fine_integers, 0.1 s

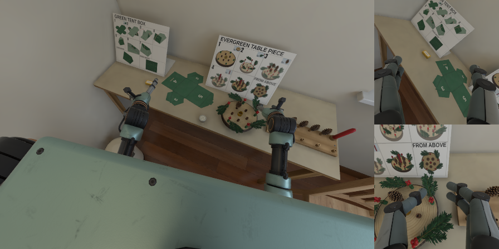R 608 -291 139, 80 -9 -59, -11 -99 1, 38, tips 0 -28 146, 12 27 146, -12 27 147. L 514 330 211, 86 34 -38, 49 -73 47, 126, tips 0 75 145, 12 -74 147, -12 -74 147. Base. Camera 114 15 735, 45 11 -89, 24 -97 0
60833,-29127,13906,27501,-1496,13923,3775,0,-2794,14587,1151,2682,14638,-1152,2701,14673,51404,33045,21091,22805,11097,16961,12610,0,7514,14544,1152,-7407,14654,-1152,-7407,14654,0,0,0

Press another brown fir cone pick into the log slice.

60414,-32246,13906,26719,-3576,13506,3768,0,-2790,14593,1151,2690,14632,-1151,2720,14669,51411,33027,21085,22823,11099,16950,12610,0,7516,14543,1152,-7410,14652,-1151,-7410,14652,-1,3,0
